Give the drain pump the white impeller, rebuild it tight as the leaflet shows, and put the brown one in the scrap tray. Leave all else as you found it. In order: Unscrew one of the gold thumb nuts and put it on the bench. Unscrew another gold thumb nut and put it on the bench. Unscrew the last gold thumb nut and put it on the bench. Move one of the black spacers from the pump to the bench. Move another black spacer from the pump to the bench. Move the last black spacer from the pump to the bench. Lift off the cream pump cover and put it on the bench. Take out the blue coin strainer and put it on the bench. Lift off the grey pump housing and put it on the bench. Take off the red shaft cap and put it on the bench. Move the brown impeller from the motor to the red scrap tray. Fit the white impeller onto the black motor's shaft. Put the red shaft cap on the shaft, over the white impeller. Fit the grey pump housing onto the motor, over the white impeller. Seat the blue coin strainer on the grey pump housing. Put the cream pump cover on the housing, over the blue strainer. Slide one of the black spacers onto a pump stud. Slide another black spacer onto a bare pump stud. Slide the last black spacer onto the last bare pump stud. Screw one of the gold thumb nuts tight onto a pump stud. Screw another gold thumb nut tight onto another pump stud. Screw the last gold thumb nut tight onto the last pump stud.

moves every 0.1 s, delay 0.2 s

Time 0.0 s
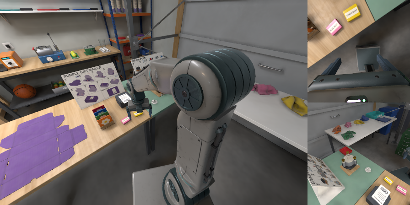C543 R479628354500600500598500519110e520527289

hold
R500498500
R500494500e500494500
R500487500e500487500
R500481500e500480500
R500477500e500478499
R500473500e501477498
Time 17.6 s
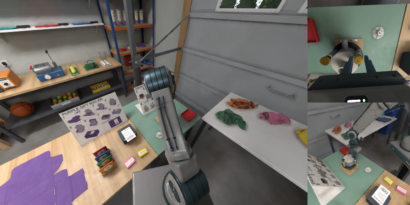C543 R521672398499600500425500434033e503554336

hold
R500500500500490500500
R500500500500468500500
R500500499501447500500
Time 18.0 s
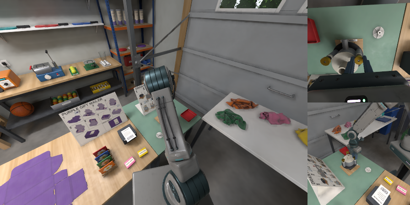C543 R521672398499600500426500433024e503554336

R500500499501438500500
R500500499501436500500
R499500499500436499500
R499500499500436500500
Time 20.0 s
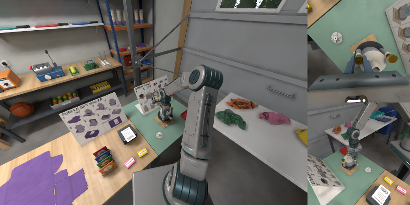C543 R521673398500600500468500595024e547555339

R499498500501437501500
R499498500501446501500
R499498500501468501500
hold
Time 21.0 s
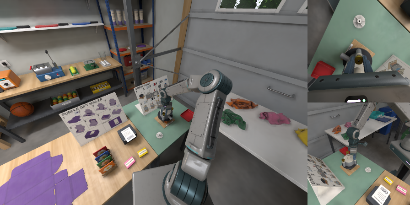C543 R521673398500600500402500517024e559561341

hold
hold
R500499500500516501500
R500499500500540501500
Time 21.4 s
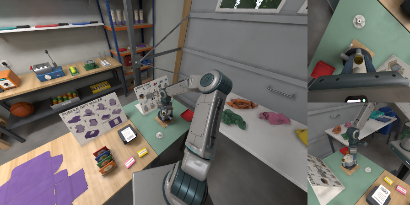C543 R521673398500600500401500517034e559561341

R499499499500558500500
R499499499499563500500
R500499500499564500500
R501500500499564500500
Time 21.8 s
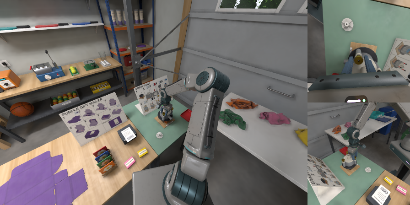C543 R521672398500600500427500568034e555558340

R500500500499564500500
R500500500499564500500
R500500500499564500500
R500500500499563500500
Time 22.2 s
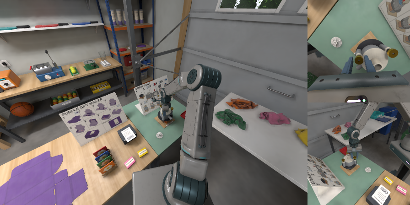C543 R521672398499600500508500600034e545554339

R500500500499563500500
R500500500499563500500
R500500500499564500500
R500500500499564500500
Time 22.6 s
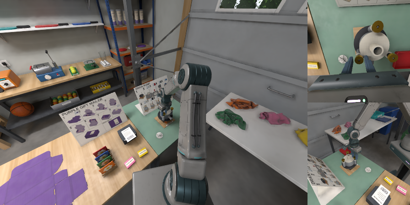C543 R521672398499600500583501556034e535552338

R500500500499564499500
R500500500499563499500
R500500500500563500500e481500498
R501500499500563500500
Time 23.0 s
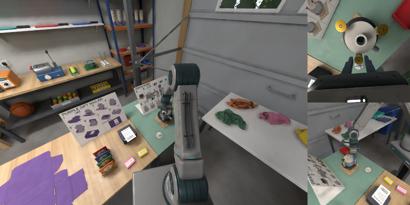C543 R521672398500600500595500470034e526551338

R501500499500564500500
R500500500499564500500
R500501500500564500500
R501501500500563500500
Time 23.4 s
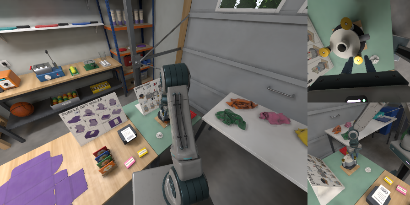C543 R521672398500600500537501407034e517551337

R500500499500563500500
R500500500500563500500
R500500500500548500500
R500500500500524500466
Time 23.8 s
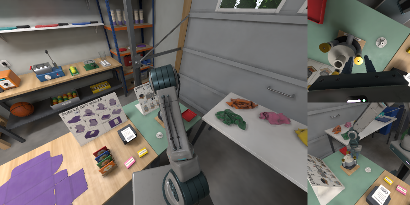C543 R521672398500600501450500413034e508553336

hold
hold
R500500500500500500500
hold
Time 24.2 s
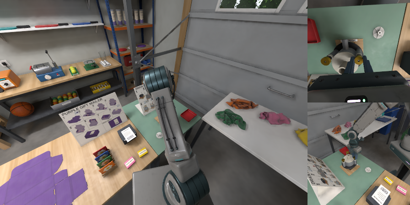C543 R521672398500600501425500434024e503554336

R500500500500484500500
R500500500500460500500
R500500500500442500500
R499500500500437500500
R499500499500436500500
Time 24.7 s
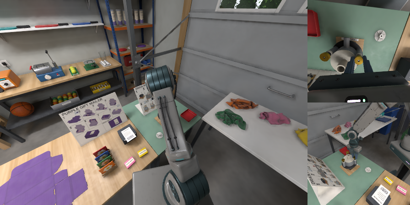C543 R521672398500600501443500418024e505554336

R499500499500436500500
R499500499500436500500
R499500499501437500500
R499499499501437500500
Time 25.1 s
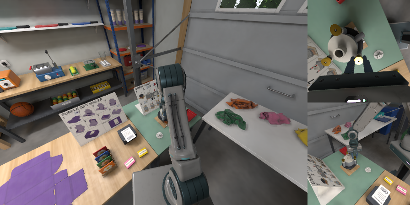C543 R521672398500600500529500404024e514552337

R499499499500436500500
R499499499500436500500
R499499499500436500500
R499499499500436500500
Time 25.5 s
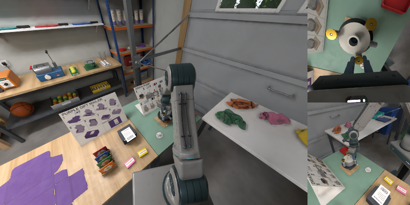C543 R521672399500600501593500462024e523551337

R499499499500436500500e528502501
R500499499501436500500
R500499499501436501500
R500499499501437500500
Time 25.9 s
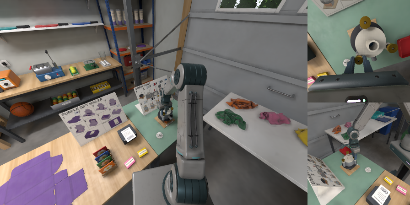C543 R521672398500600500587500549024e533551338

R500499499501437500500
R500498499501436500500
R500498499501436500500
R500498499501436500500
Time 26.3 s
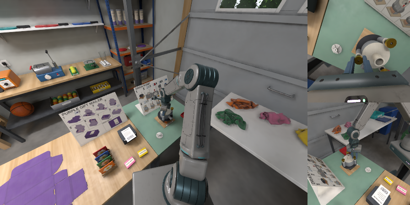C543 R521672398500600500517500599024e543553339

R500498500501437500500
R500498500501437500500
R500498500502437501500
R499498500501452501500
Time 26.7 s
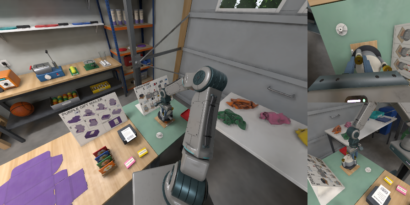C543 R521672398500600500433500574024e552557339

R499498500501475501500
hold
hold
R500500500500500500500
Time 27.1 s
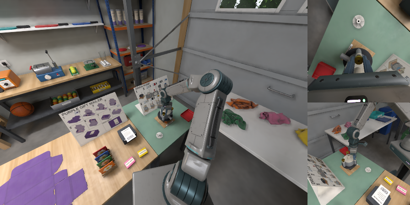C543 R521672398500600500402500518024e559560340

hold
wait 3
R500500500500500500510
hold
hold
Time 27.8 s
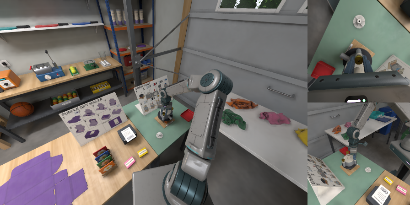C543 R521672398500600500402500517024e559561340

hold
R500499500500511500500
R500499500500534501500
R499498500500554501500
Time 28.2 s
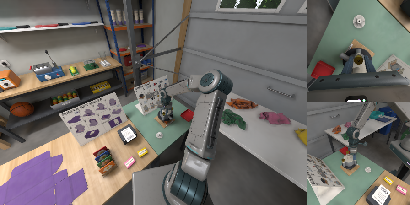C543 R521672398500600500402500517034e559561340

R500499499499562500500
R500500500499562500500
R500500500499562500500
R500500500499562500500
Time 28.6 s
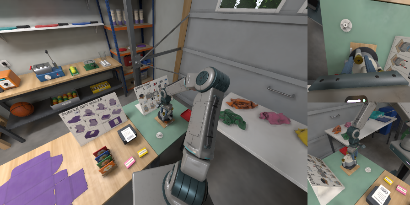C543 R521672398499600500431499572034e553557339

R500500500499562500500
R500500500499562500500
R500500500499562500500
R500500500499562500500
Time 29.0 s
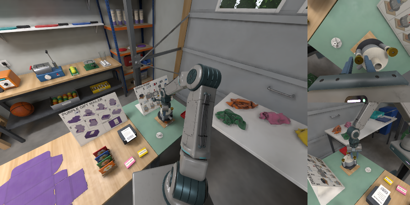C543 R521672398499600500511500599034e543553339

R500500500499562500500
R500500500499562500500
R500500500499561500500
R500500500499561500500
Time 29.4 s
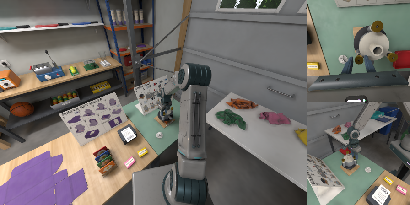C543 R521672398499600500583500556034e534551338

R500500500499562500500
R501500499500562500500e481500498
R501500499500562500500
R501500500499551500500
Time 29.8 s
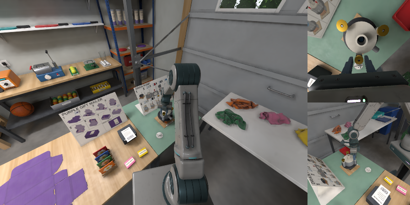C543 R521672398499600500596501472034e525551337

R499500500499528500500
R500500500500509500466
hold
hold
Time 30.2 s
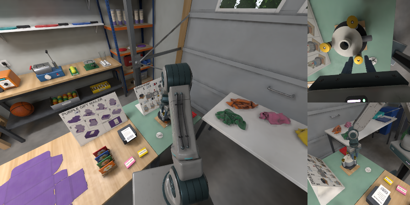C543 R521672398499600500557500418034e519551337

hold
R501499500500489500500
R501499500500466499500
R501499500501447500500
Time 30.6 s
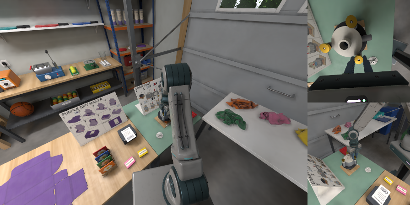C543 R521672398499600500557501418024e519551337

R500499500501439500500
R500499500501438500500
R500498501501437500500
R500498501501437500500
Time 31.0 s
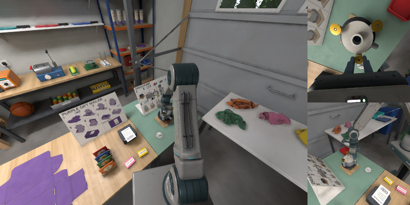C543 R521672398500600500597500476024e525551337

R499498501501438500500
R499498501501438500500
R499497501501438501500
R499497500502438501500
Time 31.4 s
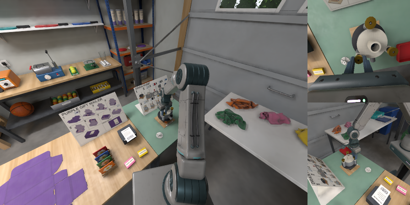C543 R521672398500600500580500559024e533551338

R498497500502438501500
R498497500501438501500
R498496500501438500500
R498496499501438500500
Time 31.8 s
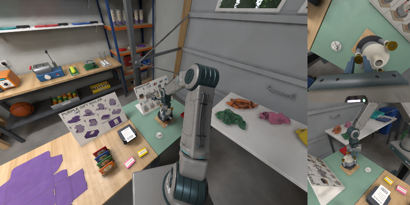C543 R521672398500600500506500600024e542553338

R498496499501438501500
R499497499501438501500e528510501
R499500499500438501500
R499500499500449500500
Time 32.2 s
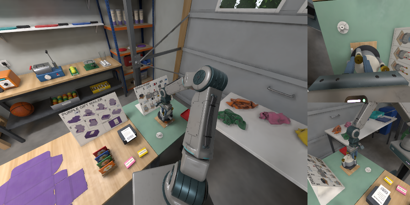C543 R521671399500600501428500569024e551555339

R499500499500472500500
R499500499500491500500
hold
hold
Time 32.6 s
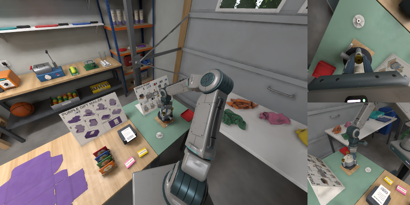C543 R521671399500600500402500518024e559560340

R499493499
R500485498500502501500
R503478494500513500500
R508479489500525500500
R514492480499536500500
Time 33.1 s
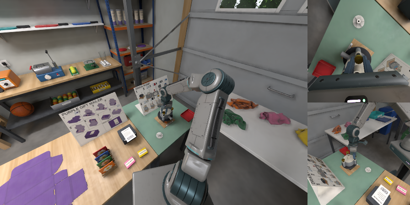C543 R521668398499600500402499518024e559558338

R520509472499543500500
R523525467499548500500
R523533467499552500500
R522538469499554500500
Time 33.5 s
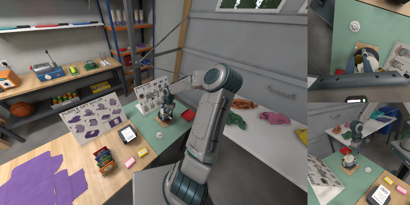C543 R526665391500600501420499560024e557550331

R521539470499554500500
R519541472499554500500
R518543473499554500500
R517545475499553500500
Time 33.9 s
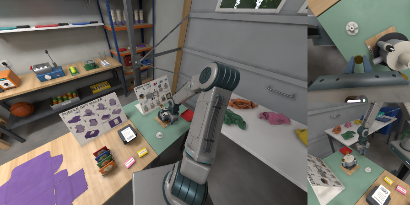C543 R535680378499600500482500598024e552549331

R515544478500552499500
R511539485500544499500
R507532491500533499500
R503522496500518500500
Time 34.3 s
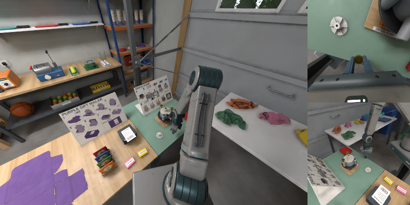C543 R542698368499600500554500584024e546556341

R501514499500507500500
R500506500
hold
hold
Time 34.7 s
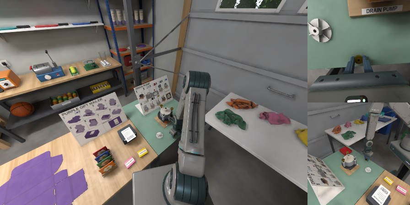C543 R544708366500600500577500564024e543563348

R500500500
hold
hold
R500500500500500500500
R500500500500500500518
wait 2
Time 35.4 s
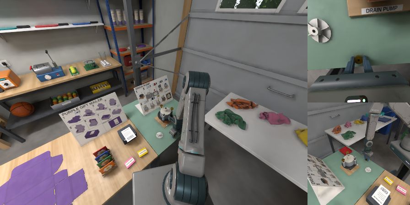C543 R544708366500600500577500563024e543563348

hold
R500498500
R499492500
R499481501500506500500
R498467504500522500500
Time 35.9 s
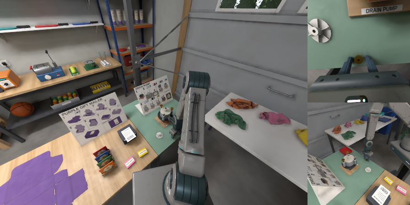C543 R544707366500600500577500563042e543563348

R497456508500537500500
R493451514500546501500
R490452521500549501500
R487455528499550501500
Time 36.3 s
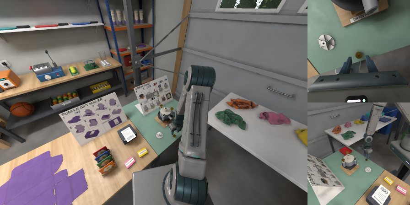C543 R543693368500600501594500533042e541554340

R485459534499550500500
R482463538499550500500
R481467541500550500500
R480471543500550500500
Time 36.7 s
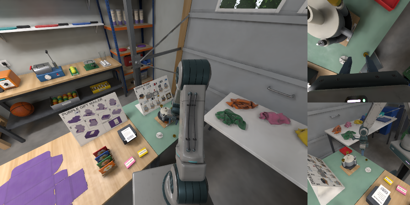C543 R537675380500600501593500464042e530545331

R479475545500550500500
R478479547500550500500
R478484548500550500500
R478489549500550501500
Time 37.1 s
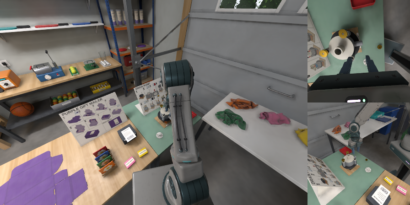C543 R529664397500600500547500412042e517547332

R478496547500549501500
R481506542500546500500
R485516532500537500500
R492525518501523500500
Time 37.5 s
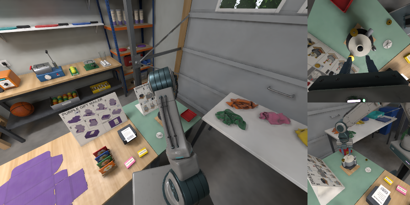C543 R520660417499600500480500402042e507557340

R498527506501510500500
R500524500501503500500
R501517499
R501509500
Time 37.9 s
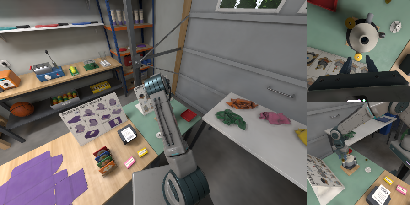C543 R517669423500600500453500412042e502568347

R501502500500500500460
R500500500500500500460
R500500499500500500460
R499500499
